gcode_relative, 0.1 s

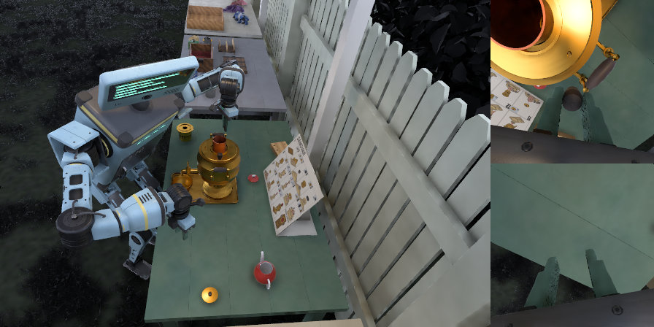R 469 -202 152, 0 -1 -100, 97 -22 0, 34. L 356 288 319, 0 1 -100, -87 50 0, 23. Base. Camera 942 -732 1155, -31 68 -67, 87 49 9

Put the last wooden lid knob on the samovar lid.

T2 G91 G1 X-1.7 Y-10.4 Z-4.0 A-0.1 B-0.1 C3.5 S0.1
